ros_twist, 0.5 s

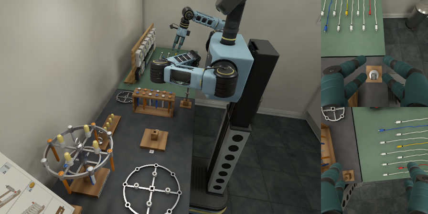R 301 -442 351, 20 -2 -98, -10 -99 0, 112, tips 19 -66 131, 19 66 131, -19 66 131, -19 -66 131. L 187 -252 230, -2 -58 -82, -100 3 0, 28, tips 19 22 131, 19 -22 131, -19 -22 131, -19 22 131. Base. Camera 215 909 854, 11 -78 -61, -98 -17 4

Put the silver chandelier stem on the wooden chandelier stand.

right_twist: {linear: {x: 0.000, y: 0.000, z: 0.000}, angular: {x: 0.00, y: 0.00, z: 0.00}}
right_gripper: {position: 0.112}
right_thumb: {thumb_x: 0.000, thumb_y: 0.000, thumb_z: 0.000}
right_index: {index_x: 0.000, index_y: 0.000, index_z: 0.000}
right_middle: {middle_x: 0.000, middle_y: 0.000, middle_z: 0.000}
right_ring: {ring_x: 0.000, ring_y: 0.000, ring_z: 0.000}
left_twist: {linear: {x: 0.001, y: 0.001, z: -0.046}, angular: {x: 0.02, y: 0.00, z: 0.00}}
left_gripper: {position: 0.027}
left_thumb: {thumb_x: 0.000, thumb_y: 0.000, thumb_z: 0.000}
left_index: {index_x: 0.000, index_y: 0.000, index_z: 0.000}
left_middle: {middle_x: 0.000, middle_y: 0.000, middle_z: 0.000}
left_ring: {ring_x: 0.000, ring_y: 0.000, ring_z: 0.000}
cmd_vel: {linear: {x: 0.000, y: 0.000}, angular: {z: 0.000}}
